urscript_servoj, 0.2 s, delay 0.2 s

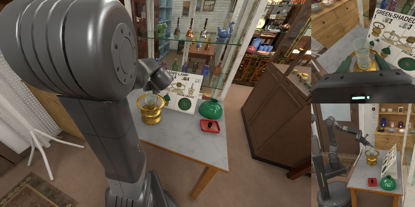R joints 32 9 97 42 34 124, 495 -226 273, 78 -4 -63, -5 -100 0, 73. Torso joints 330. Camera -89 -32 643, 73 -28 -62, -36 -93 0
servoj([0.5533, 0.1513, 1.6971, 0.7371, 0.5970, 2.1647])
rq_move(85)
set_torso([0.330])

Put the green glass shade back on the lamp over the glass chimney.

servoj([0.6699, 0.0676, 1.7225, 0.7443, 0.6776, 2.1394])
rq_move(58)
